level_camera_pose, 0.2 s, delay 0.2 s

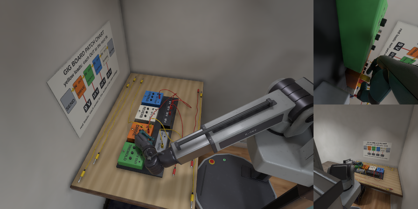R -63 819 554, 32 38 87, -94 -1 35, 9, tips 17 28 104, 18 68 105, 6 36 87, -8 31 78, -18 32 70. Base. Camera 902, -1 72 69, 100 1 0
R484705388532538587406499535009t500500500i500500500m500500500r500500500l500500500 B500500500

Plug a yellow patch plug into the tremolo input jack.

R480694383525546585404501528009t500499500i500501500r500500499
